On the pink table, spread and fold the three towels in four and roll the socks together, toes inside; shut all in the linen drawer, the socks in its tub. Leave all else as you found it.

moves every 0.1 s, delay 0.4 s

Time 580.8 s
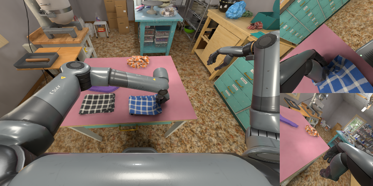C555 R602580361494599512458487590030t517523624i526570625m506570625r485570621e608588263 L528633332459591498409459496000t516454620i524443625m506444623r487449621e441558314 E500554

Lt500505501i500497500m500498500
Li500499500
Lt499501500i500498500m500498500r500497500
hold
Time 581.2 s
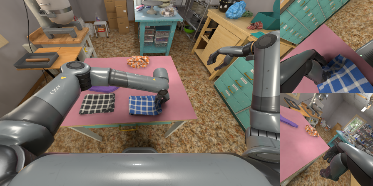C554 R602580361494599512458487590030t517523624i526570625m506570625r485570621e608588263 L528633331459591498409459496012t517467624i525440625m506439625r486440621e441558314 E500554

Li500498500m500498500
Lt500501500r500499500
Lt500502500i500498500m500498500r500498500
Lt500504500i500497500m500497500r500496500
Lt500503500m500497500r500497500
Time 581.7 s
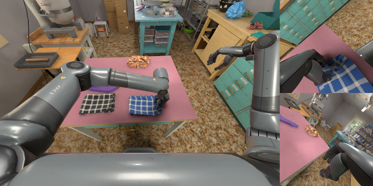C554 R602580361494599512458487590030t517523624i526570625m506570625r485570621e608588263 L528633331459591498409459496018t517470624i525436625m506436625r486436621e441558314 E500554

Li500498500
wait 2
L504496501t500501500
L509491501t500502500i500498500m500498500r500498500
L511483500500500499500
L510475501500499497500t500502500i500498500m500498500r500498500
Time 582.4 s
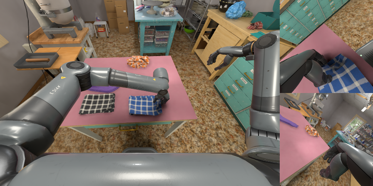C554 R602580361494599512458487590030t517523624i526570625m506570625r485570621e608588263 L528633331459591498409459496024t516473624i525433625m506433625r486433621e441558314 E500554

L505468504501497493500t500502500m500498500r500498500
L499465506501494490500i500499500m500499500r500499500
L492467508501491490500e472489499
L486471511501489492500e472489498
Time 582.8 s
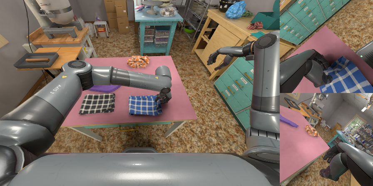C555 R602580361494599512458487590030t517523624i526570625m506570625r485570621e607588263 L531627332460592498408460496027t516475624i525431625m506431625r485431621e442555315 E500554

L480475513502488493500e470491496
L476479513502487494500
L472482513501486495500
L471483513501486496500
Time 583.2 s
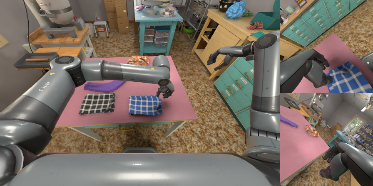C554 R602580361494599512458487590030t517523624i526570625m506570625r485570621e608588263 L530613335473596496405473485030t516476624i526430625m506430625r485430621e431551315 E500554

L470485513501486497500
L469487514501486497500
L468488514501487497500
L467488514502487497500
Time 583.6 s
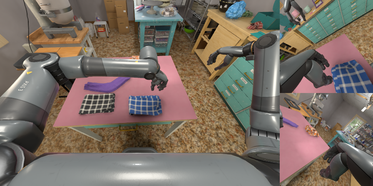C554 R602580361494599512458487590030t517523624i526570625m506570625r485570621e608588263 L520604341483598494408482465030t516476624i526430625m506430625r485430621e417548311 E500554

L467490514502487498500
L467492513501487498500e477492484
L466492513501488498500
L466493514502488498500
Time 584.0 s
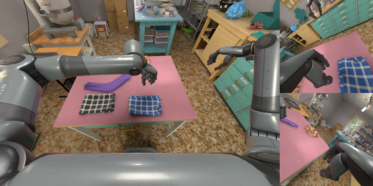C555 R602580361494599512458487590030t517523624i526570625m506570625r485570621e608588263 L506598347490599494416488446030t516476624i526430625m506430625r485430621e404546305 E500554

L466494514502488498500
L466494513501489498500
L466494512502490499500
L466496512502490499500
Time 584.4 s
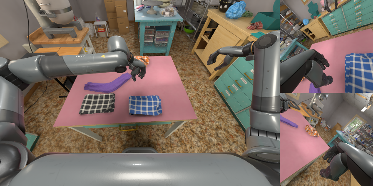C554 R602580361494599512458487590030t517523624i526570625m506570625r485570621e608588263 L491594353495600495428493431030t516476624i526430625m506430625r485430621e394543297 E500554

L466496512502489499500
L466496512501490500500
L469497511501491500500
L473499509501492500500e491493487
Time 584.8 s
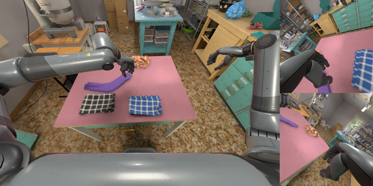C554 R602580361494599512458487590030t517523624i526570625m506570625r485570621e608588263 L476592359498600497441497420030t516476624i526430625m506430625r485430621e386542289 E500554

L480500506501495500500
L487499504501497500500
L493500502
hold
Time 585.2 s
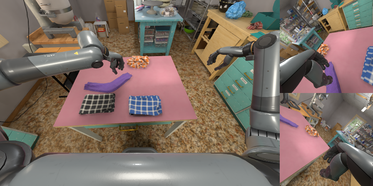C554 R602580361494599512458487590030t517523624i526570625m506570625r485570621e608588263 L462590364500600499454499411030t516476624i526430625m506430625r485430621e382539283 E500554

hold
hold
R494503497500501500500
R486507494499502499500t500501500i500499500
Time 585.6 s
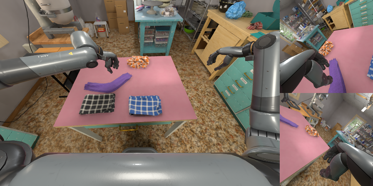C554 R602580361494599512458487590030t517523624i526570625m506570625r485570621e608588263 L457590366500600500457500410030t516476624i526430625m506430625r485430621e381539281 E500554

R479511491498502499500
R474513488497503499500r500499500
R469517486497504499500e493515490
R465519486497504498500t500501500m500499500e492515490
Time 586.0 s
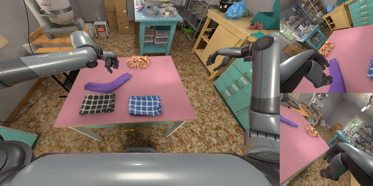C554 R599582360495599511459488590030t517523624i526570625m506570625r485570621e607590262 L457590366500600500457500410030t516476624i526430625m506430625r485430621e381539281 E500554

R464519486496503498500
R464519486496503499500i500499500
R464519486496504499500
R464519486496504499500m500499500r500499500 L500500500
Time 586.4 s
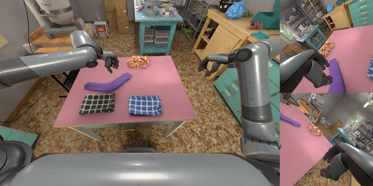C554 R586589354498600507464493593029t517524624i526569625m506570625r485569621e604595257 L457590366500600500457499410030t516476624i526430625m506430625r485430621e381539281 E500554

R464520487496504499500
R464520487496504499500t500501500i500499500r500499500
R464520487497504499500
R464520488497503499500
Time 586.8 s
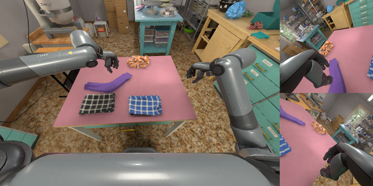C554 R570597347500600501469499595027t517525624i525568625m506569625r485569621e601599253 L457590366500600500457500410030t516476624i526430625m506430625r485430621e381539281 E500554

R464519488496503499500
R463517488496504499500
R462516488496505499500
R461516488496505499500
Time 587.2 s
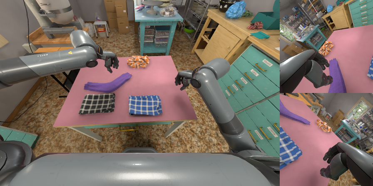C554 R554606342502600495475505597026t517526624i525567625m506568625r486568621e598602252 L457590366500600500457500410030t516476624i526430625m506430625r485430621e381539281 E500554

R463518489495504499500
R465520490496503500500
R472523493498502500500
R480524496499501500500
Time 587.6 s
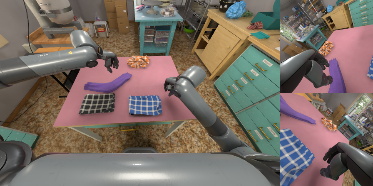C554 R537614336503599489482511598026t517526624i525567625m506568625r486568621e592606256 L457590366500600500457500410030t516476624i526430625m506430625r485430621e381539281 E500554

R489521498
R495516499
R498509499
R500502500500500500500
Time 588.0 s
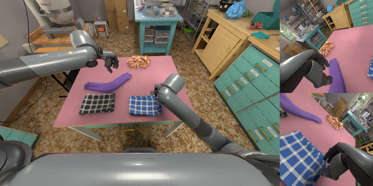C554 R524624333503599484486516598026t517526624i525567625m506568625r486568621e586609258 L457590366500600500457500410030t516476624i526430625m506430625r485430621e381539281 E500554

hold
hold
R500500500
R500504500
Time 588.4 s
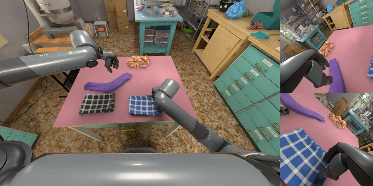C554 R523628333503599484486516598026t517526624i525567625m506568625r486568621e585609256 L457590366500600500457500410030t516476624i526430625m506430625r485430621e381539281 E500554

R500508499
R500509499
R500509499
R500507500
R500505500
R500504499
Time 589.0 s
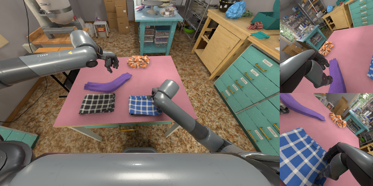C554 R523630332503599484486516598026t517526624i525567625m506568625r486568621e586610255 L457590366500600500457500410030t516476624i526430625m506430625r485430621e381539281 E500554

R501503499
R501502500
hold
R500501500
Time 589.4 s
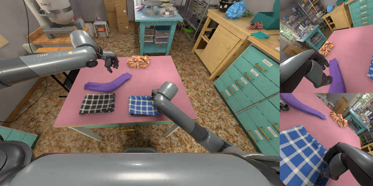C554 R523633332503599484486516598026t517526624i525567625m506568625r486568621e586610254 L457590366500600500457500410030t516476624i526430625m506430625r485430621e381539281 E500554

hold
R500501499
hold
hold
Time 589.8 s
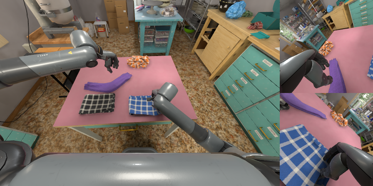C554 R523634332503599484486516598026t517526624i525567625m506568625r486568621e586610254 L457590366500600500457500410030t516476624i526430625m506430625r485430621e381539281 E500554

hold
R500501501
R500501503
R499501505
R499501506
R499501507i500502500
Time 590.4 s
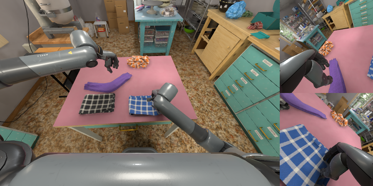C554 R523634332503599484486516598026t517526624i525567625m506568625r486568621e586610254 L457590366500600500457500410030t516476624i526430625m506430625r485430621e381539281 E500554

R499502508i500503500
R500502507
R500501507i500504501
R499502507i500504501
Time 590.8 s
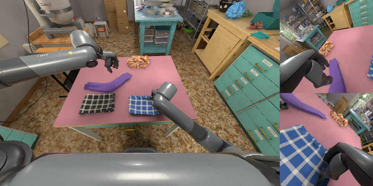C554 R523635334503599484486516598024t517526624i525566624m506567624r486568621e585610256 L457590366500600500457500410030t516476624i526430625m506430625r485430621e381539281 E500554

R499502506i500504501m500502501
R500502504i500505501m500503501
hold
R500502502i501506502
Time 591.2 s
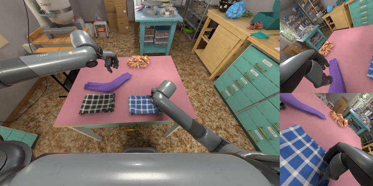C554 R522635338503599484486516598024t517526624i525566624m506566624r486568621e584610258 L457590366500600500457500410030t516476624i526430625m506430625r485430621e381539281 E500554

Rm500504501
Ri501506502
Ri501507501
R501502500
